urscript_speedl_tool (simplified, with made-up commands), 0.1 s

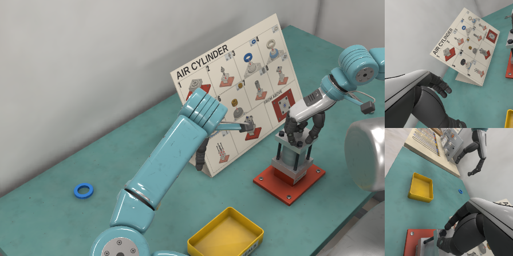R 260 834 911, 1 100 1, -99 1 -13, 11, tips 15 29 124, 15 65 126, 7 44 74. L 6 773 807, 0 100 0, 27 0 -96, 63, tips 15 -8 125, 21 -86 126, 4 -86 126. Base. Camera 1005, 0 66 75, 100 0 0

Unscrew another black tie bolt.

right: speedl(in_tool([-0.003, -0.003, -0.003, 0.01, 0.00, 1.81]), a=5)
right: rq_move(226)
right: set_thumb([0.000, 0.000, 0.000])
right: set_index([0.000, 0.000, 0.000])
right: set_middle([0.000, 0.000, 0.000])
left: speedl(in_tool([0.000, 0.000, 0.000, 0.00, 0.00, 0.00]), a=5)
left: rq_move(86)
left: set_thumb([0.000, 0.000, 0.000])
left: set_index([0.000, 0.000, 0.000])
left: set_middle([0.000, 0.000, 0.000])
set_base([0.000, 0.000, 0.00])
